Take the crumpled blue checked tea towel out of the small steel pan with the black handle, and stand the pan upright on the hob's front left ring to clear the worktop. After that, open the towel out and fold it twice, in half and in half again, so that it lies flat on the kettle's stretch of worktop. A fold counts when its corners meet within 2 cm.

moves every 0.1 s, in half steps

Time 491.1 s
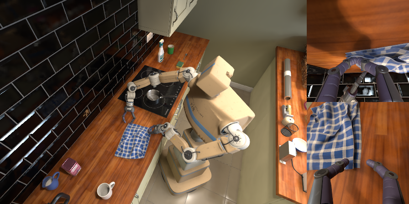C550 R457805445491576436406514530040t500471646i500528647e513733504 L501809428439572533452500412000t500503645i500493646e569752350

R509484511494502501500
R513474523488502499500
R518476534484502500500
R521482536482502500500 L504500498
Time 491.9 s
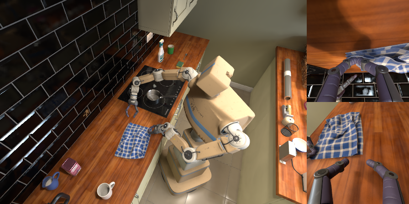C550 R463801459488560421406520529040t500471646i500528647e522736519 L501809428439572533452500412000t500503645i500494646e569752350

R525504543482502500500 L504500498
R523502537484502500500
R515498520490502501500
R509496507
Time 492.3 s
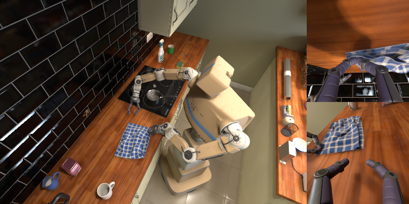C550 R465801466487552416407522528040t500471646i500528647e525737523 L501809428439572533452500412000t500503645i500493646e569752350

hold
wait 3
R505496495
R507496495
R507496495
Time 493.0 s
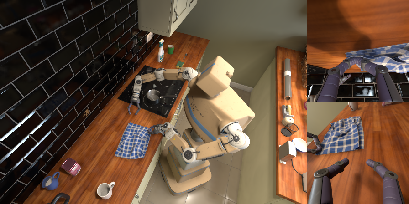C550 R466801466487552416407522528040t500471646i500528647e525738523 L501809428439572533452500412000t500503644i500493646e569752350

R506496497
hold
hold
R502490484510498499500t500504500i500494499
R500486468522496499500
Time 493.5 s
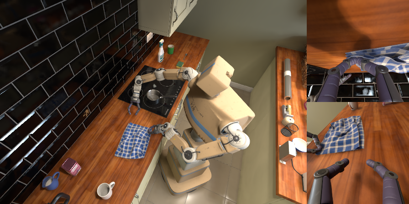C550 R466801465487554417407522528039t500472646i500527647e525737523 L501809428439572533452500412000t500503645i500494646e569752350

R497482458530496500500t500504500i500495500
R497482456532496500500t500501500i500499500
R495484456532496500500t500506499i500491498
R497488458528498501500t500502500i500499500
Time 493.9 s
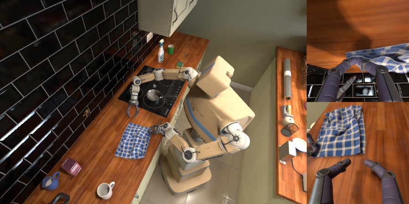C550 R464799456490571430406516530029t500476646i500522646e522735520 L502809428439572533452500412000t500503644i500493646e569752350

R497494460518498500500t500505499i500492498
R498500464t500499501i500503501
R495506462
R496510464
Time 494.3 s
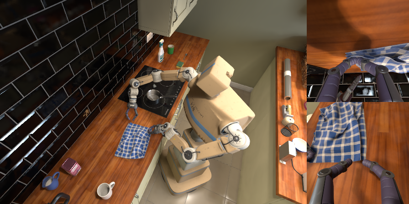C550 R462800449491576436406514530025t500478646i500519646e518735514 L501809428439572533452500412000t500503644i500493646e569752350

R499510472
R499512478
R500512486
R501512490
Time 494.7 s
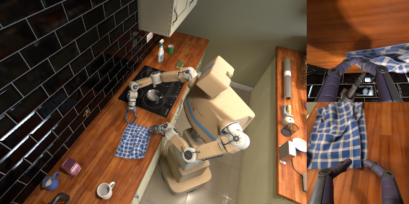C550 R461803444491576436406514530027t500478646i500521646e516736509 L501809428439572533452500412000t500503644i500493646e569752350

R503514494
R503512494
R503512496
R503510494
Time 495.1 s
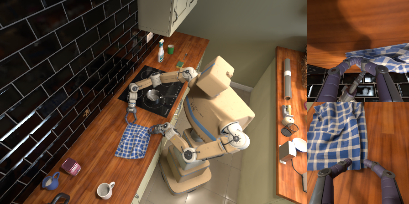C550 R461806443491576436406514530027t500478646i500521646e516737507 L501809428439572533452500412000t500503644i500493646e569752350

R503508496
hold
hold
hold
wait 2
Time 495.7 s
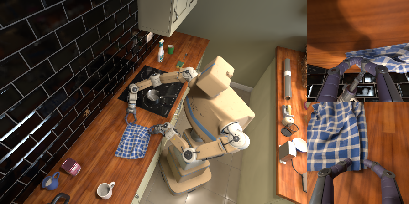C550 R461808442491576436406514530027t500478646i500521646e516737506 L501809428439572533452500412000t500503645i500493646e569752350

R502496502
hold
hold
hold
Rt500505500i500495500
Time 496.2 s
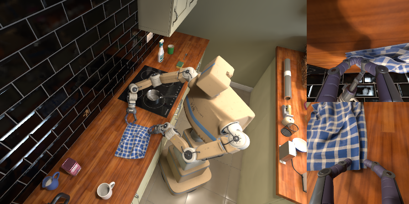C550 R461808443491576436406514530027t500478646i500521646e516737506 L502809428439572533452500412000t500503645i500493646e569752350

hold
Rt500505500
Rt500505500i500495500
Rt500505500i500495500
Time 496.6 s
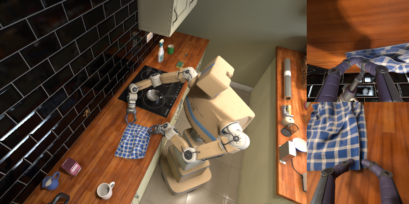C550 R461808443491576436406514530015t500484646i500516646e516737506 L501809428439572533452500412000t500503645i500493646e569752350

Rt500505500
Rt500505500i500495500
Rt500505500i500495500
Rt500505500i500495500
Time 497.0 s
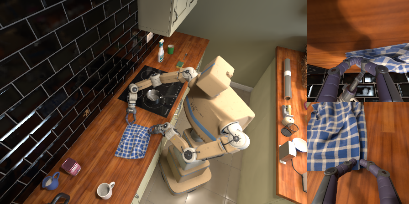C550 R461808443491576436406514530004t500490646i500510647e516737506 L501809428439572533452500412000t500503644i500493646e569752350

Rt500505500i500495500
Rt500506500i500494500
Rt500507499i500494499
Rt500502499i500492499
Rt500506498i500495498
Rt500515493i500481491
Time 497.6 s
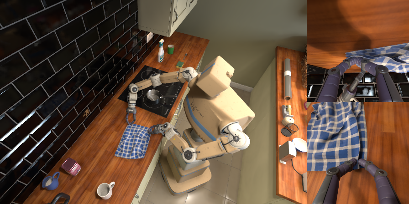C550 R461808443491576436406514530001t500491648i500508648e516737506 L501809428439572533452500412000t500503644i500493646e569752350

Rt500525487i500469481
Rt500531481i500461473
hold
Rt500530482
Ri500462474
L504498498
L504494498
L506490497
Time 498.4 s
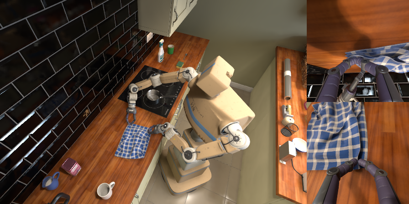C550 R461808443491576436406514530000t500492647i500508648e516737506 L501808428439572533452500412000t500503645i500494646e569752350

L506486499
L508480499
L510476497
L515476494
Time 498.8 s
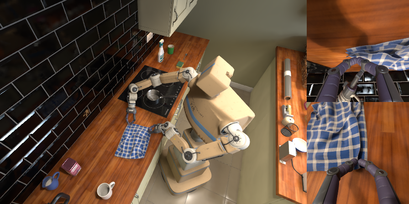C550 R461808443491576436406514530000t500492647i500508647e516737506 L503805427439572533452500412000t500503645i500494646e569752349

L521478489
L523484487
L525490487
L519496490
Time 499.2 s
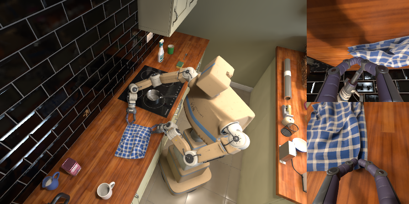C550 R461808443491576436406514530000t500492647i500508647e516737506 L506802425439572533452500412000t500503645i500494646e570753345

Lt500483490i500527484
L504498498t500490494i500518490
Lt500496498i500509496
Lt500501499i500502499
R504494500 Lt500500499
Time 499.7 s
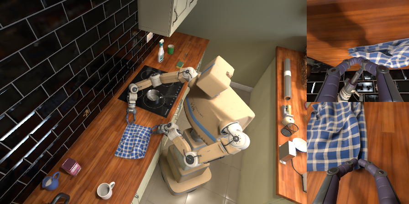C550 R461808443491576436406514530000t500492647i500508647e516737506 L507802425439572533452500412000t500505645i500493646e571754344

R504492500 Li500502499
R500490500
R498490500
R496492500
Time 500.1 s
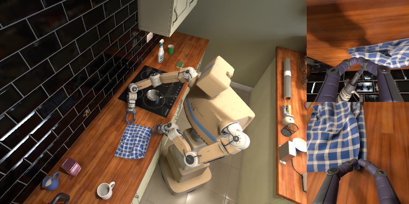C550 R460807443491576436406514530000t500492647i500508647e515737506 L507802425439572533452500412000t500506645i500493646e571754344

R494494501
R496496500
hold
hold
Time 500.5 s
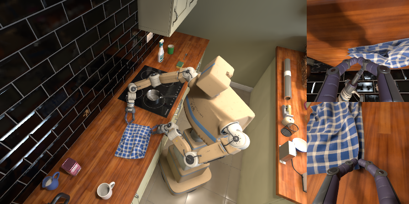C550 R458806444491576436406514530000t500492647i500508647e514735504 L507802425439572533452500412000t500506645i500493646e571754344

R504496500
Li500503499
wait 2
L494490485500492500500t500500499i500501499
L486484471500482500500t500507501i500494501
L482482466498478498500t500515501i500486501
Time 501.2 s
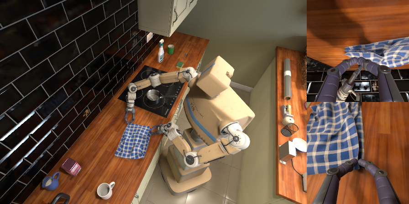C550 R458806444491576436406514530000t500492647i500508647e514735504 L506801422437572530457501409000t500508645i500492646e571754344

L480482466498478498500t500516501i500485501
L478486468500482498500t500510500
L478490470500488500500t500504500i500495500
L476494473500494500500
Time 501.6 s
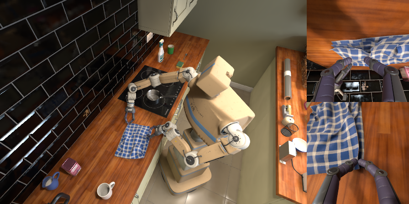C550 R458807444491576436406514530000t500492647i500508647e514735504 L501799415435573521469500405028t500523646i500478647e571754345

L477498475
L477502477t500499501i500501500
L479506480t500499500
L486508486
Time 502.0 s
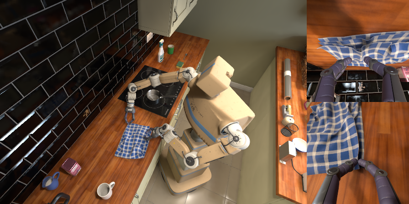C550 R458807443491576436406514530000t500492647i500508647e514735504 L495799411435573521470500405027t500522646i500478647e570752343

L495512493t500499500
L500514496
L502514498
L502514498
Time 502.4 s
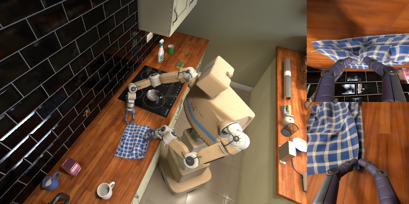C550 R458807444491576436406514530000t500492647i500508647e514735504 L494803410435573521470500405026t500521646i500479647e569752343

L502514500
L502508500
hold
hold
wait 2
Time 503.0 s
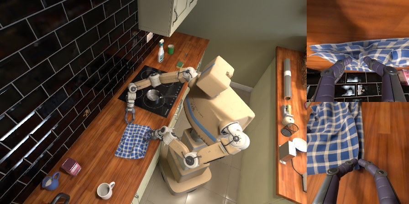C550 R458807444491576436406514530000t500492647i500508647e514735504 L494805410435573521470500405026t500521646i500479647e570752343

Lt500495500i500506500
L502498498
Lt500495500i500506500
L503498496t500495500i500506500
